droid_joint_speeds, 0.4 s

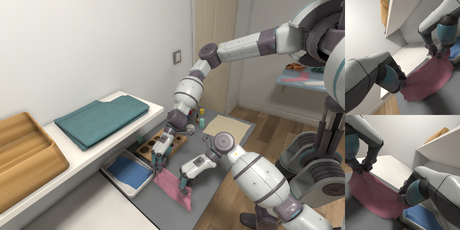R joints 82 26 -112 95 16 -8 59, 610 158 107, 14 35 -93, 34 86 37, 0, tips 22 48 154, 31 62 155, 10 60 155. L joints 1 21 -30 126 -45 -97 72, 467 233 108, 25 29 -92, -61 -69 -38, 0, tips 19 -47 153, 30 -61 155, 5 -61 153. Torso joints 562. Base. Camera 355 606 755, 28 -78 -57, -96 -27 -9

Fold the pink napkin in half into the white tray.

[-0.40, 0.15, 0.52, 0.12, -0.25, -0.14, -0.04, 1.00, 0.000, 0.000, 0.000, 0.000, 0.000, 0.000, 0.000, 0.000, 0.000, 0.02, 0.07, -0.13, 0.04, -0.27, 0.01, 0.02, 1.00, 0.000, 0.000, 0.000, 0.000, 0.000, 0.000, 0.000, 0.000, 0.000, 0.000, 0.000, 0.000, 0.000]
